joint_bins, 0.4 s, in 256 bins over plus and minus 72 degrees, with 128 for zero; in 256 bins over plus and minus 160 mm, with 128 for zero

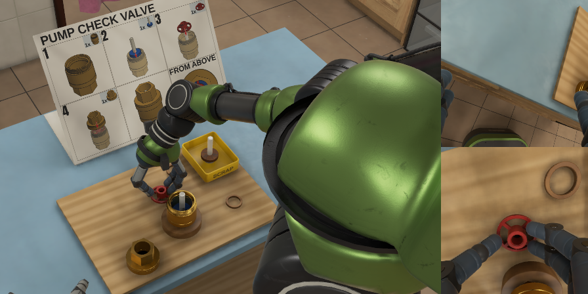R joints -5 38 27 44 -54 94, 665 -112 38, 0 -1 -100, -39 -92 1, 26, tips 0 -22 145, 12 21 146, -12 21 147. L joints 26 -1 84 67 -85 53, 534 256 100, 53 -27 -81, 6 -93 35, 126, tips 0 75 145, 12 -74 147, -12 -74 147. Torso joints 829. Camera -38 517 1128, 46 -53 -71, -73 -68 4

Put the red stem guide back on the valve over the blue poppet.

128 128 127 128 128 128 35 128 131 128 128 124 128 128 123 128 128 128 128 128 128 128 255 128 128 128 128 128 128 128 128 128 128
